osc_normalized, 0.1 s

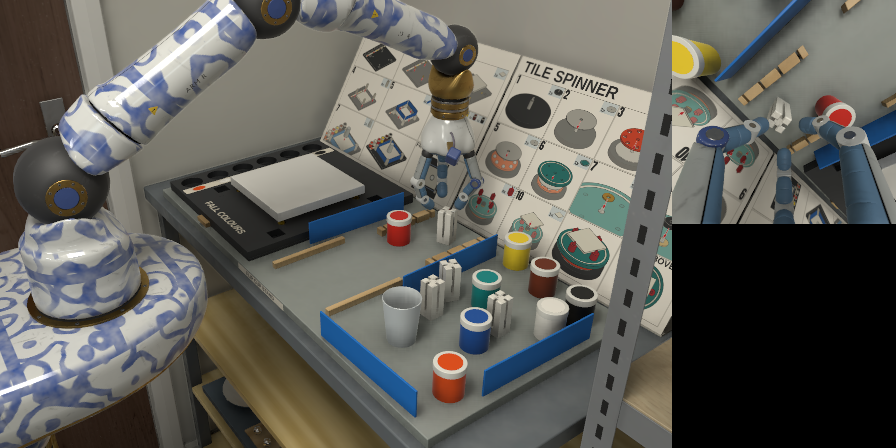R 640 -69 98, -1 0 -100, -39 92 1, 40, tips 0 -28 147, 24 14 147, -24 14 147. Base. Camera -85 -847 644, 47 73 -49, 83 -56 -3

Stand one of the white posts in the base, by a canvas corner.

[-0.001, -0.007, -0.009, 0.001, 0.003, -0.014, 0.44, 0.000, 0.000, 0.000, 0.000, 0.000, 0.000, 0.000, 0.000, 0.000, 0.000, 0.000, 0.000]
